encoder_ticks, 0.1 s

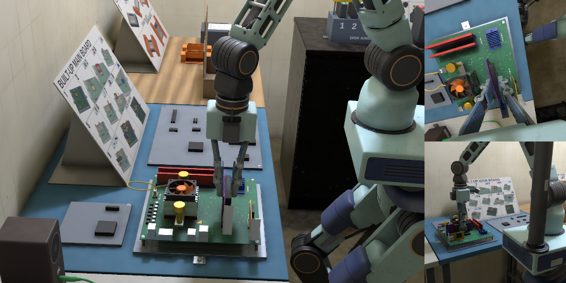R joints -15 25 24 116 -15 42 -46, 382 247 99, 1 0 -100, -100 -6 -1, 16. Torso joints 335. Base. Camera 344 1208 727, 7 -88 -48, -100 -9 3
1876,2330,2317,3365,1882,2524,1525,16,335,0,0,2048

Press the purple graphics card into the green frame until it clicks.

1876,2331,2317,3366,1881,2522,1523,0,335,0,0,2048
